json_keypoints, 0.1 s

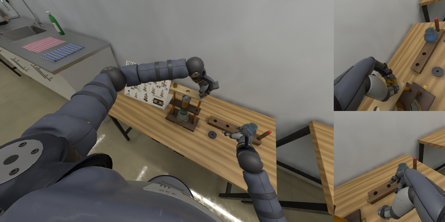R 498 -201 912, 60 48 -64, 62 -78 0, 46, tips 15 5 124, 15 88 126, 6 44 74, -10 40 66, -22 39 60. L 598 -6 1019, 2 1 -100, -81 58 -1, 17, tips 23 -30 124, 24 -62 125, 6 -63 125, -10 -41 62, -21 -39 57. Base. Camera 119 26 1453, 56 21 -80, 35 -94 0
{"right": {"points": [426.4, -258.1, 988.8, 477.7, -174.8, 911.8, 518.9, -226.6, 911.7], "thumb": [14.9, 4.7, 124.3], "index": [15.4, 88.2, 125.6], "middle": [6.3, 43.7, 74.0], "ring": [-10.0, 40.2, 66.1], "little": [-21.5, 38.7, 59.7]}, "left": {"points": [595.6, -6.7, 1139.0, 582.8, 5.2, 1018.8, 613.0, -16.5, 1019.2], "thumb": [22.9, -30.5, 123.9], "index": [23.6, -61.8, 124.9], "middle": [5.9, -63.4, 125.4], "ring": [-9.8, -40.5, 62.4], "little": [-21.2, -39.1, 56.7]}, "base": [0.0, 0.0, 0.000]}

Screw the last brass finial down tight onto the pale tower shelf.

{"right": {"points": [426.6, -258.0, 988.7, 478.0, -174.8, 911.7, 519.1, -226.5, 911.6], "thumb": [14.8, 4.8, 124.3], "index": [16.0, 87.9, 125.5], "middle": [6.3, 43.6, 73.4], "ring": [-10.0, 40.3, 65.8], "little": [-21.3, 38.7, 59.8]}, "left": {"points": [596.9, -4.8, 1138.5, 590.0, 2.1, 1018.5, 606.7, -10.0, 1018.6], "thumb": [18.9, -49.4, 117.9], "index": [22.6, -53.8, 122.9], "middle": [5.9, -52.4, 121.4], "ring": [-9.9, -41.4, 60.1], "little": [-20.2, -40.1, 54.7]}}
